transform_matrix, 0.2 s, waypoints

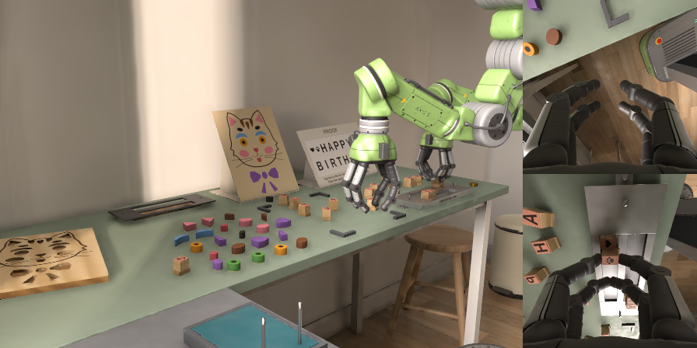R 326 -64 812, 0 7 -100, -99 14 1, 17, tips 19 -16 146, 18 18 146, -18 5 141, -18 -5 141. L 224 497 872, 0 0 -100, -50 -86 0, 28, tips 18 22 147, 18 -22 147, -18 -22 146, -18 22 147. Base. Camera -296 1433 1170, 65 -73 -22, -75 -66 0
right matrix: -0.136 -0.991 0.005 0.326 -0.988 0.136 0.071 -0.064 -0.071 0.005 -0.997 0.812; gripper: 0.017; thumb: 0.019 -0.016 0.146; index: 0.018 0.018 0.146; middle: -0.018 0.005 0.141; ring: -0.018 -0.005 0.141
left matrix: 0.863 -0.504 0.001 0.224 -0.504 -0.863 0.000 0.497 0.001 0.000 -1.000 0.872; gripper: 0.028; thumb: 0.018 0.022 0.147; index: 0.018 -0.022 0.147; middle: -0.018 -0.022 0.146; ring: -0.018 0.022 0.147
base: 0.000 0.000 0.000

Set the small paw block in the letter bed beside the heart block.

right matrix: -0.117 -0.993 0.021 0.327 -0.991 0.118 0.063 -0.065 -0.065 -0.013 -0.998 0.808; gripper: 0.002; thumb: 0.019 0.008 0.134; index: 0.017 -0.017 0.127; middle: -0.018 -0.016 0.129; ring: -0.018 0.016 0.129
left matrix: 0.863 -0.504 0.001 0.224 -0.504 -0.863 -0.001 0.497 0.001 0.000 -1.000 0.872; gripper: 0.027; thumb: 0.018 0.021 0.147; index: 0.018 -0.021 0.146; middle: -0.018 -0.022 0.147; ring: -0.018 0.021 0.147
